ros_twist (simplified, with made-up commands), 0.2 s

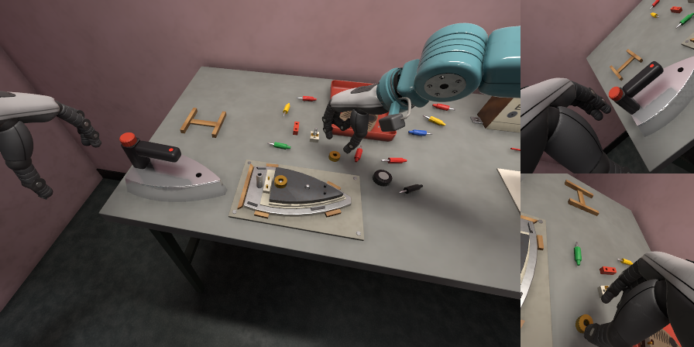R 566 -206 858, -1 0 -100, 87 50 -1, 20, tips 15 22 125, 15 71 125, 6 43 74. L 480 244 938, 0 0 -100, -96 29 0, 84, tips 15 3 124, 24 -96 125, 7 -97 125. Base. Camera 214 -8 1203, 63 -7 -77, -10 -99 0

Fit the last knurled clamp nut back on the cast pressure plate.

right_twist: {linear: {x: 0.009, y: -0.014, z: -0.004}, angular: {x: -0.01, y: 0.00, z: 0.12}}
right_gripper: {position: 0.020}
right_thumb: {thumb_x: 0.000, thumb_y: 0.000, thumb_z: 0.000}
right_index: {index_x: 0.000, index_y: 0.000, index_z: 0.000}
right_middle: {middle_x: 0.000, middle_y: 0.000, middle_z: 0.000}
left_twist: {linear: {x: 0.000, y: 0.000, z: 0.000}, angular: {x: 0.00, y: 0.00, z: 0.00}}
left_gripper: {position: 0.084}
left_thumb: {thumb_x: 0.000, thumb_y: 0.000, thumb_z: 0.000}
left_index: {index_x: 0.000, index_y: 0.000, index_z: 0.000}
left_middle: {middle_x: 0.000, middle_y: 0.000, middle_z: 0.000}
cmd_vel: {linear: {x: 0.000, y: 0.000}, angular: {z: 0.00}}
